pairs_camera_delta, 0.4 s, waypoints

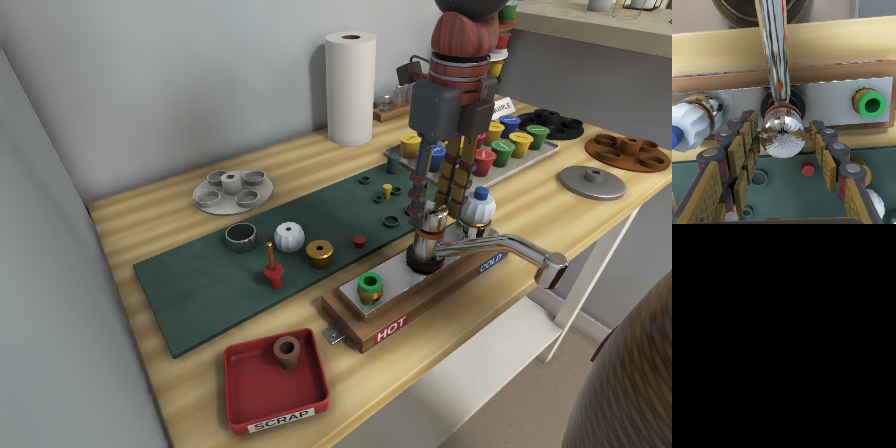R 138 -24 540, 1 78 62, -83 36 -43, 49. Camera 471, -2 -78 -62

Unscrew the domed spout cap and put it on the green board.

position x=+1 y=-3 z=-1 rotation rx=+0.8 ry=+21.7 rz=+17.4 grip=+1
